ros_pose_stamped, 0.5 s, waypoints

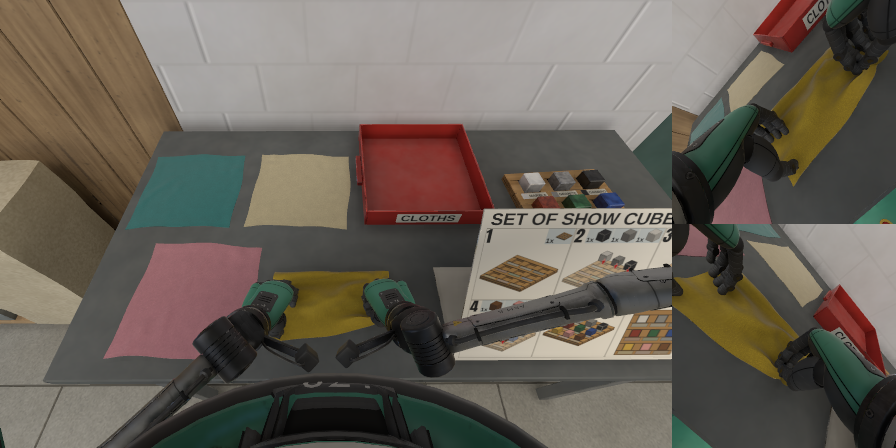R 288 -76 15, 3 0 -100, 96 26 3, 0, tips 15 49 120, 22 55 125, 4 54 125, -12 50 122, -28 52 109. L 286 99 17, 5 0 -100, -97 25 -5, 43, tips 14 -17 124, 21 -74 125, 4 -75 125, -12 -75 122, -28 -77 109. Base. Head 0 54. Camera 78 0 621, 58 0 -82, 0 -100 0
right_pose: {position: {x: 0.2882, y: -0.0758, z: 0.0154}, orientation: {x: 0.607, y: 0.794, z: 0.009, w: 0.014}}
right_gripper: {position: 0.0000}
right_thumb: {thumb_x: 0.0153, thumb_y: 0.0489, thumb_z: 0.1205}
right_index: {index_x: 0.0225, index_y: 0.0547, index_z: 0.1251}
right_middle: {middle_x: 0.0039, middle_y: 0.0544, middle_z: 0.1249}
right_ring: {ring_x: -0.0124, ring_y: 0.0501, ring_z: 0.1219}
right_little: {little_x: -0.0277, little_y: 0.0519, little_z: 0.1094}
left_pose: {position: {x: 0.2857, y: 0.0994, z: 0.0167}, orientation: {x: -0.614, y: 0.789, z: -0.018, w: 0.020}}
left_gripper: {position: 0.0429}
left_thumb: {thumb_x: 0.0145, thumb_y: -0.0166, thumb_z: 0.1244}
left_index: {index_x: 0.0207, index_y: -0.0740, index_z: 0.1252}
left_middle: {middle_x: 0.0041, middle_y: -0.0749, middle_z: 0.1249}
left_ring: {ring_x: -0.0123, ring_y: -0.0745, ring_z: 0.1219}
left_little: {little_x: -0.0279, little_y: -0.0768, little_z: 0.1092}
base: {forward: 0.0000, left: 0.0000, turn_left: 0.000}
head: {pan: -0.001, tilt: 0.942}

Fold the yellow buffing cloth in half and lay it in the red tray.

right_pose: {position: {x: 0.2889, y: -0.0760, z: 0.0146}, orientation: {x: 0.607, y: 0.794, z: 0.009, w: 0.014}}
right_thumb: {thumb_x: 0.0184, thumb_y: 0.0651, thumb_z: 0.1120}
right_index: {index_x: 0.0202, index_y: 0.0410, index_z: 0.1191}
right_middle: {middle_x: 0.0041, middle_y: 0.0479, middle_z: 0.1217}
right_ring: {ring_x: -0.0124, ring_y: 0.0505, ring_z: 0.1218}
right_little: {little_x: -0.0276, little_y: 0.0527, little_z: 0.1094}
left_pose: {position: {x: 0.2862, y: 0.0999, z: 0.0132}, orientation: {x: -0.614, y: 0.789, z: -0.019, w: 0.022}}
left_gripper: {position: 0.0223}
left_thumb: {thumb_x: 0.0145, thumb_y: -0.0227, thumb_z: 0.1244}
left_index: {index_x: 0.0209, index_y: -0.0697, index_z: 0.1251}
left_middle: {middle_x: 0.0041, middle_y: -0.0698, middle_z: 0.1249}
left_ring: {ring_x: -0.0123, ring_y: -0.0705, ring_z: 0.1219}
left_little: {little_x: -0.0270, little_y: -0.0718, little_z: 0.1092}
head: {pan: -0.004, tilt: 0.940}
